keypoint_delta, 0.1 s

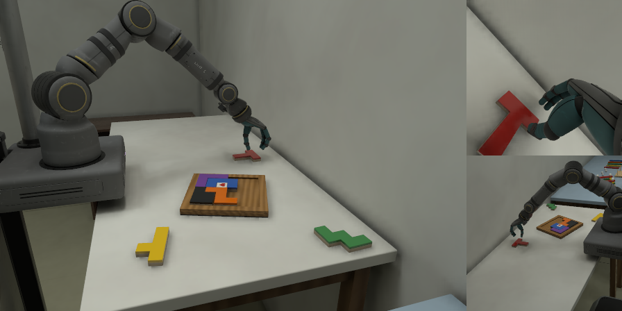R 75 361 1050, 0 100 0, 95 0 31, 35, tips 13 15 104, 18 63 105, 4 63 105. Base. Camera 1188, 0 35 94, 100 0 0

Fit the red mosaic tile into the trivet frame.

R499505499496501499504501502t500499500i500500500m500501500 B500500500
